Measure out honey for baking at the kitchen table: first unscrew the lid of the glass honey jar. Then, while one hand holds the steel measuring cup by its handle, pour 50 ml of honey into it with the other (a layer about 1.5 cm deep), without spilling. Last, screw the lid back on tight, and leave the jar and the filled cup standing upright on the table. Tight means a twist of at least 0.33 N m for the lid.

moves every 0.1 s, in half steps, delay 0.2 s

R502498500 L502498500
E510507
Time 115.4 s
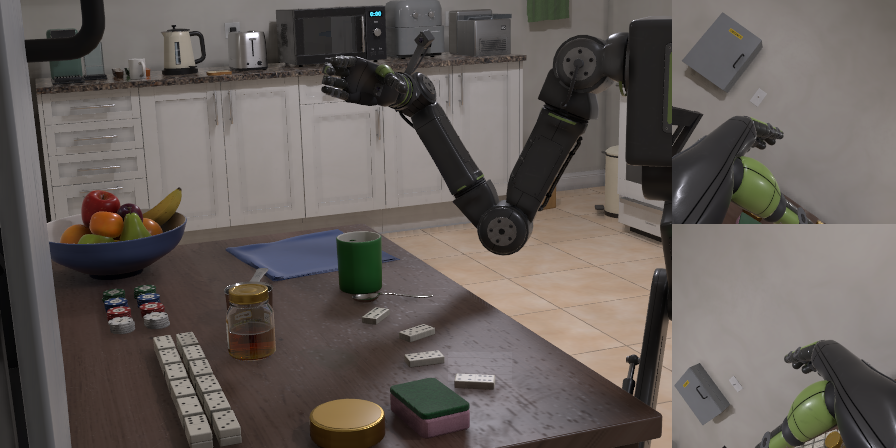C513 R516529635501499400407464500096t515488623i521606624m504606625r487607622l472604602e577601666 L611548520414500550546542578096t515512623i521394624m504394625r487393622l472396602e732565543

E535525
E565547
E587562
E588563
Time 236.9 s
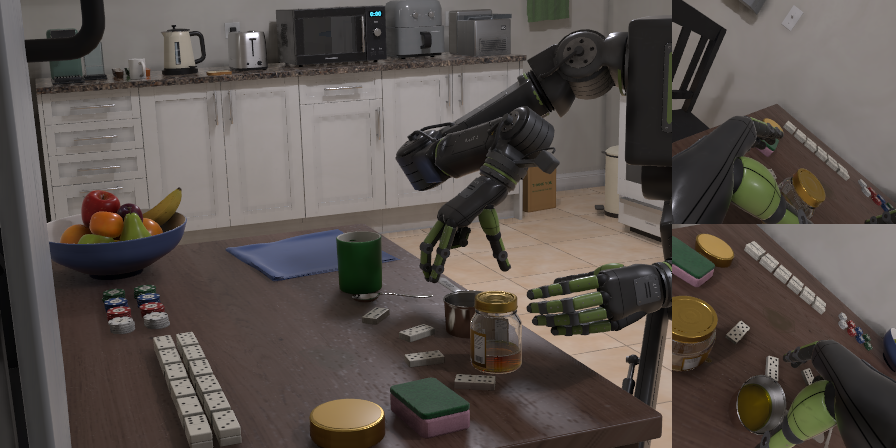C513 R550598592501600499404500473096t515487623i524605624m507607625r490540566l479539560e542569666 L571594548413520545548511587096t515512623i521394624m504393625r487393622l472396602e700582550

R499540502
R501542503
R502536501
R503528499
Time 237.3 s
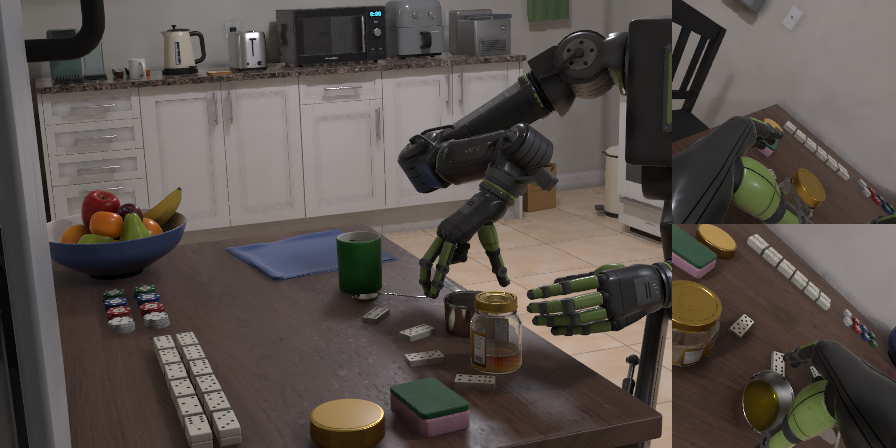C513 R550606592501600499404500473096t515487623i524605624m507607625r490540566l479539560e544570668 L571594548413520545548511587096t515512623i521394624m504393625r487393622l472396602e700582550

hold
R502502501
R502498501
hold
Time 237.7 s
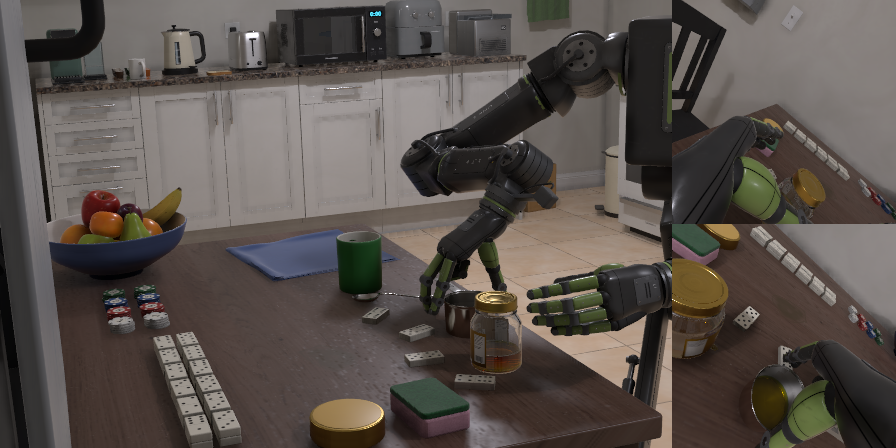C513 R550611592501600499404500473096t515487623i524605624m507607625r490540566l479539560e545572670 L571594548413520545548511587096t515512623i521394624m504393625r487393622l472396602e700582550

Rt500507502i500495501m499495500
Ri500495501
Rt500507502i500495501
Rt500504500i500500499m500495500
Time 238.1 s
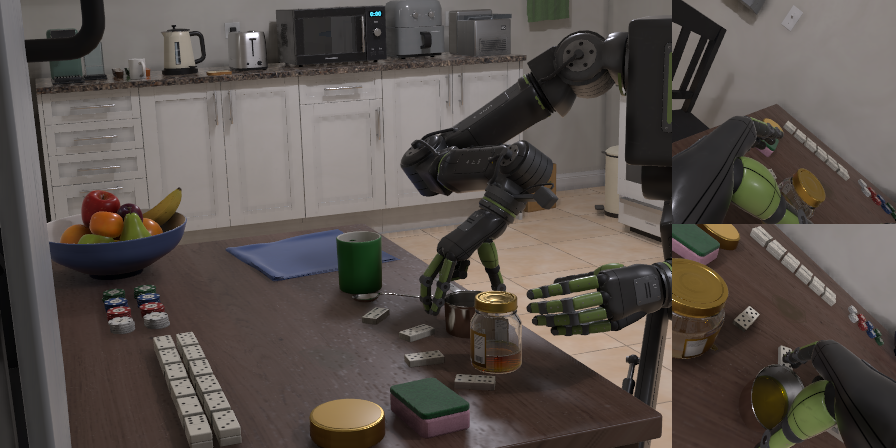C513 R550611592501600499404500473096t515490624i524602626m506604625r490540566l479539560e545572670 L571594548413520545548511587096t515512623i521394624m504393625r487393622l472396602e700582550

hold
Rt500498500i500508498m500495500
Rt500497500m500495500
Rm500495500
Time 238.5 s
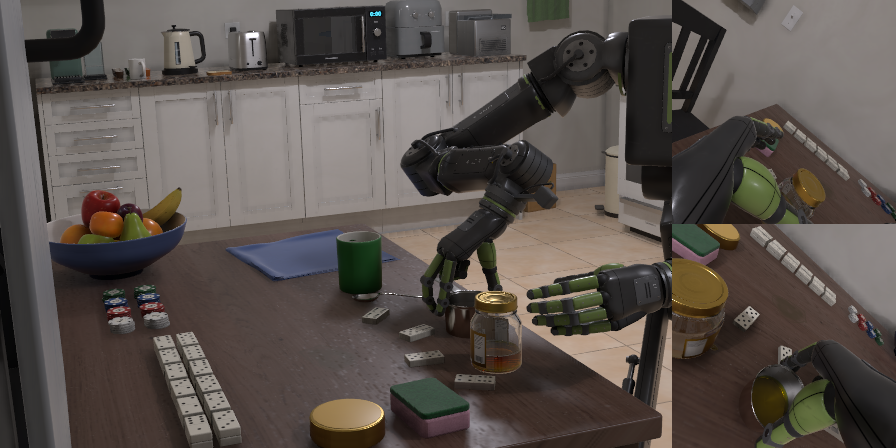C513 R550611592501600499404500473087t515496625i523596627m506598625r490540566l479539560e545572670 L571594548413520545548511587096t515512623i521394624m504393625r487393622l472396602e700582550

Rm500495500
Rm500495500
Rm500495500
Rm500495500
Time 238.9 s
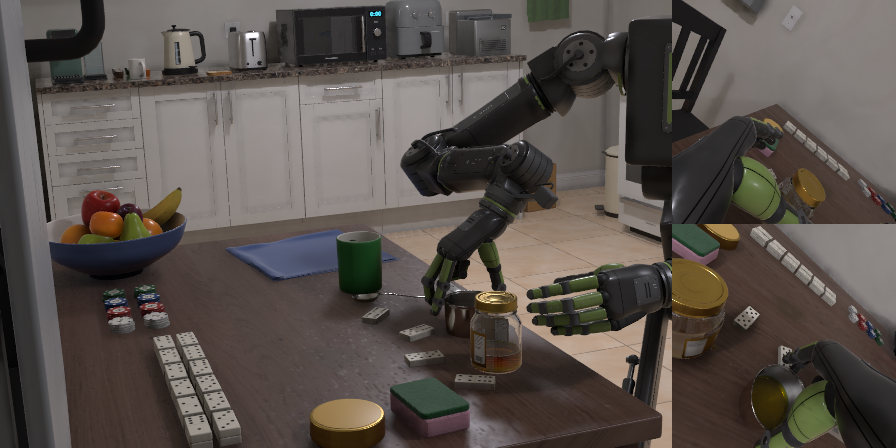C513 R550611592501600499404500473091t516492624i523603625m506593625r490540566l479539560e545572670 L571594548413520545548511587096t515512623i521394624m504393625r487393622l472396602e700582550

Rm500495500
Rt499501501m501500500
Rt500511502i500496501m500497499r500500499l500501499
Rt500520503i500492502m500493499r500500497l501500497
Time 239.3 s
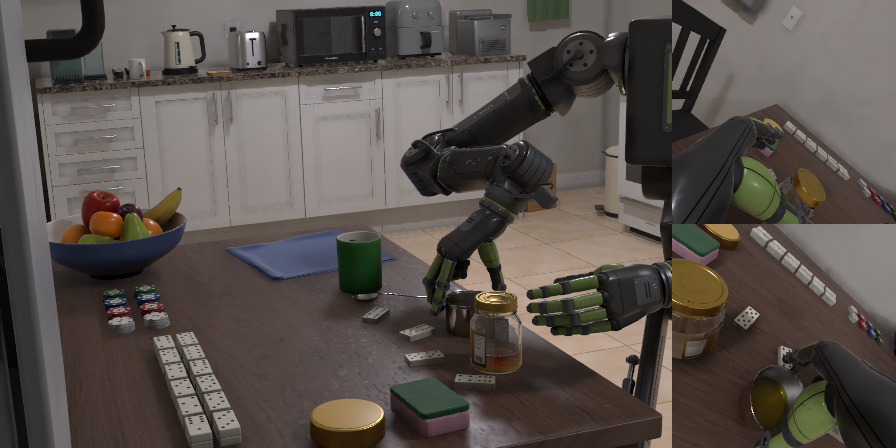C513 R550611592501600499404500473088t516492624i523603625m506587625r490540566l479539560e545572670 L571594548413520545548511587096t515512623i521394624m504393625r487393622l472396602e700582550

Rt500526502i500489503m500489499l501500497
Rt500520501m500488498r500500497l501500497
Ri500496501m500486498r500500497l501500497
Rm500485498
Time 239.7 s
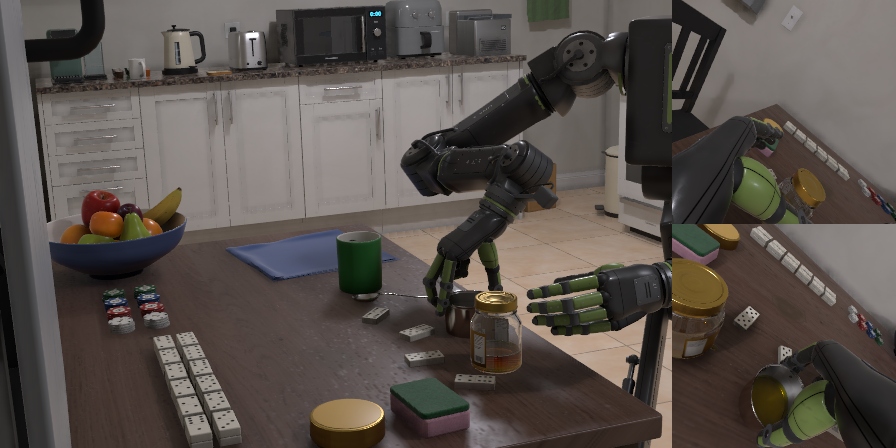C513 R550611592501600499404500473074t515502626i523594628m506588625r490540564l479539557e545572670 L571594548413520545548511587096t515512623i521394624m504393625r487393622l472396602e700582550

Ri500496501r500500497l500500498
Rr500500497l500500498
hold
R502492501t499517501r500501498l500501498
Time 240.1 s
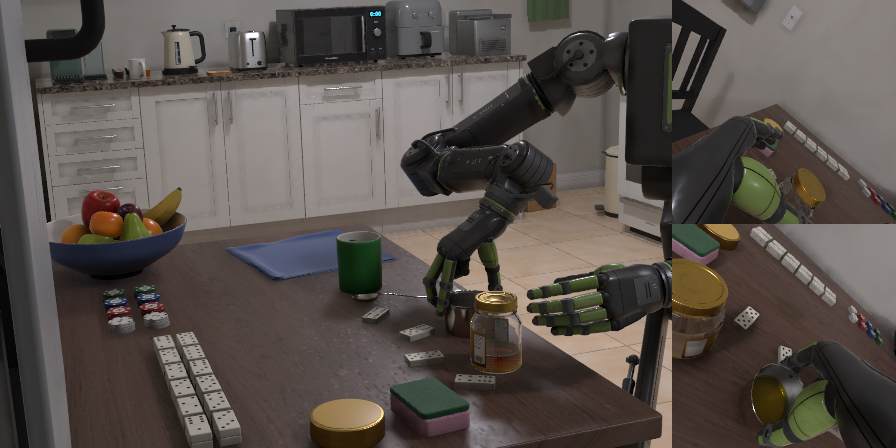C513 R550611592501600499404500473074t516502626i523594628m506588625r490540560l479539554e545572670 L571594548413520545548511587096t515512623i521394624m504393625r487393622l472396602e700582550

R499468502500502500500
R491442505500504500500
R464442512500508500500r500501499l500501499
R434458521500510500500
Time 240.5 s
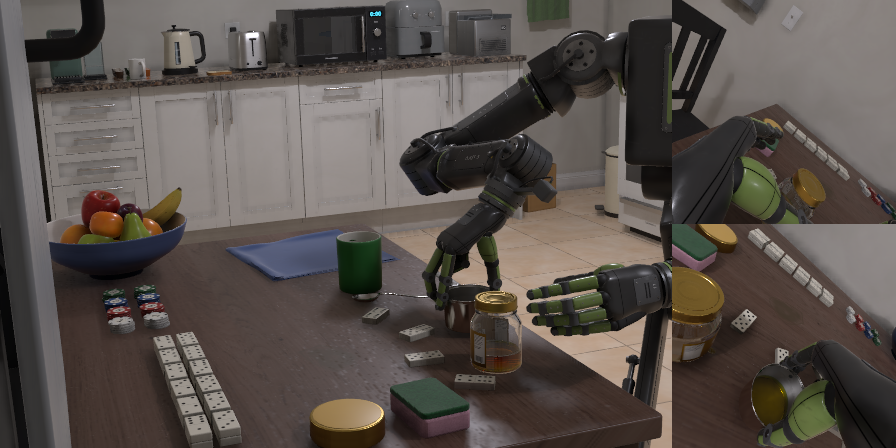C513 R549605592501600499403500474074t515502626i523594628m506588625r490540558l479540552e544571669 L571595548413520545548511587096t515512623i521394624m504393625r487393622l472396602e700582550

R414476525500512500500e479446543
R411488528500512500500r499501499l500501499e482444545
R411494528500512500500
R411496528500510500500
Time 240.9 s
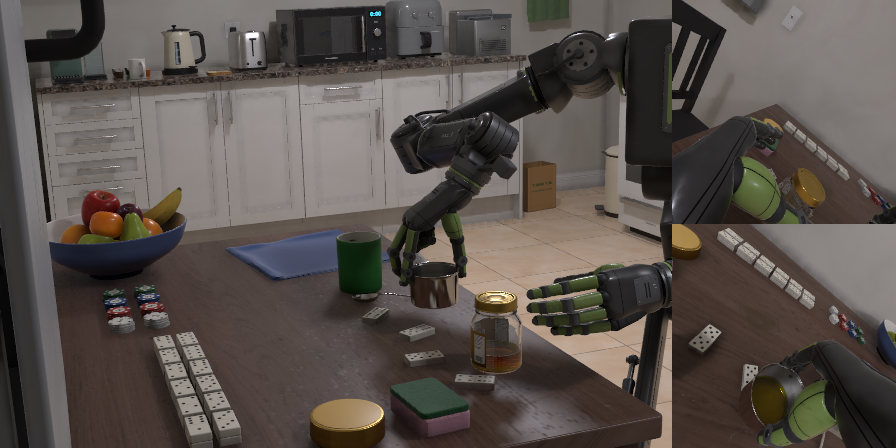C513 R535600596501600499402501481074t515502626i524594628m506588626r490541557l478541551e541563674 L571595549413520545548511587096t515512623i521394624m504393625r487393622l472396602e700582550

R412496526499510502500i499497500r500502499
R412496526499512502500
R409496527499512502500
R411498528499510502500
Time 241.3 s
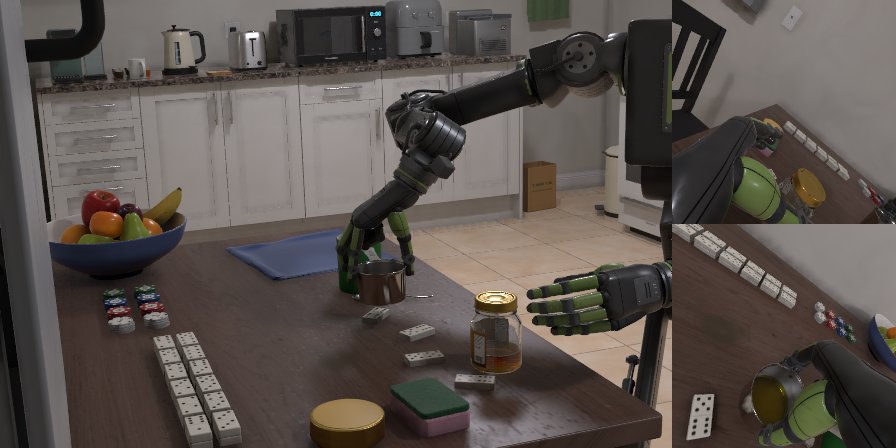C513 R515600602501600499401501489073t515502626i523593628m506588626r490543556l478542551e539554682 L571594548413520545548511587096t515512623i521394624m504393625r487393622l472396602e700582550

R411496528499510502500t499517500m500484497
R411496528502512501500
R412496526500512500500
R410496526499512502500
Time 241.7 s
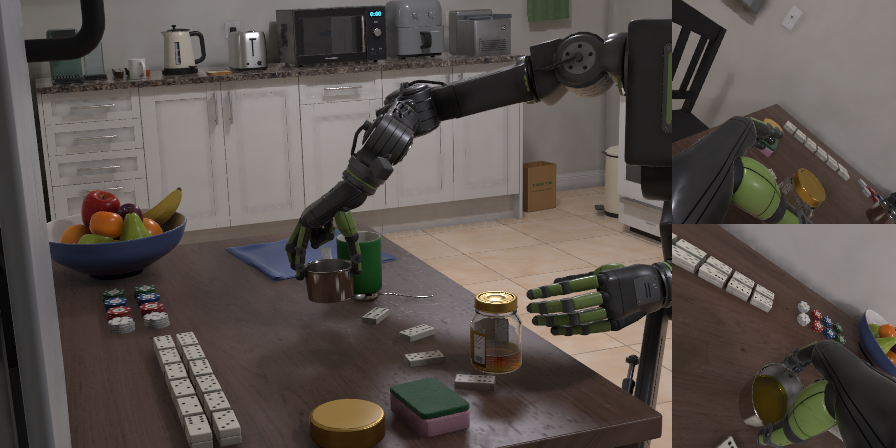C513 R495600608501600499400501497072t515503626i523592628m506588626r490543556l478542550e538549685 L571594548413520545548511587096t515512623i521394624m504393625r487393622l472396602e700582550

R412500526499510502500
R416508526499510502500
R428520523501510503500
R447532516501510503500
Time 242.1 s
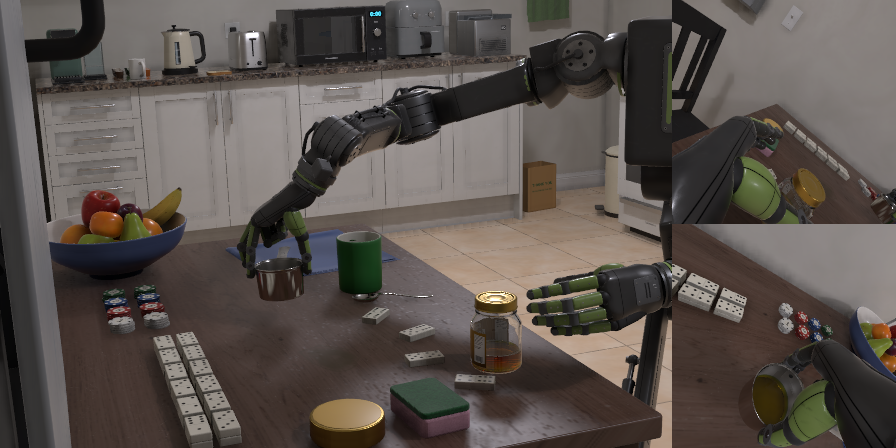C513 R475601614502600499400502505072t515503626i523592628m506588626r490543556l478542550e538551682 L571594548413520545548511587096t515512623i521394624m504393625r487393622l472396602e700582550

R473538507501508503500
R493536501
R503522499499502502500
hold
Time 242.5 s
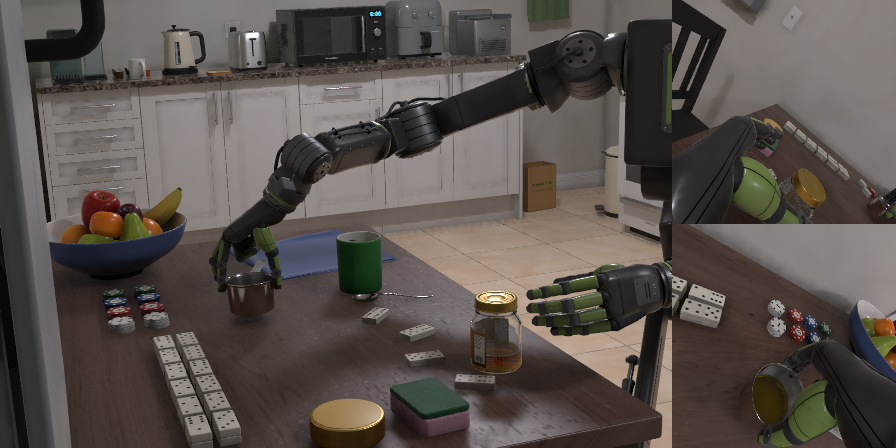C513 R465609617501600499401502512072t515503626i523592628m506588626r490543556l478542550e538556675 L571595548413520545548511587096t515512623i521394624m504393625r487393622l472396602e700582550

hold
hold
hold
hold
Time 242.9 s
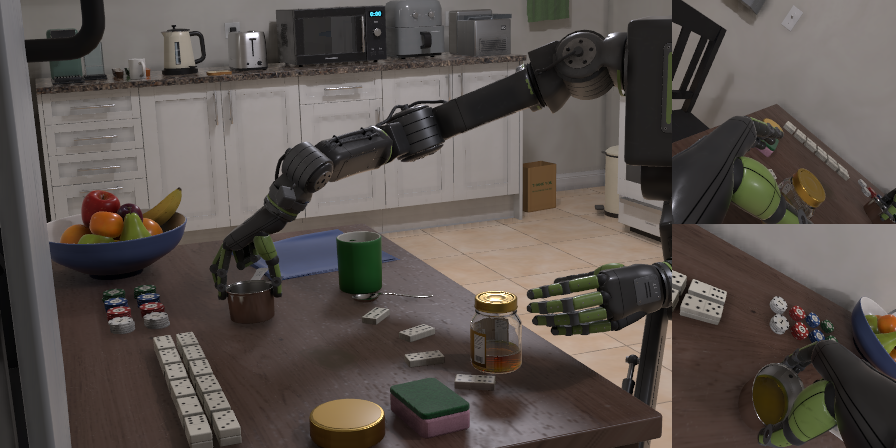C513 R465611617501600499401501512072t515503626i523592628m506588626r490543556l478542550e538558675 L571594548413520545548511587096t515512623i521394624m504393625r487393622l472396602e700582550

hold
R504494502
hold
R502494501
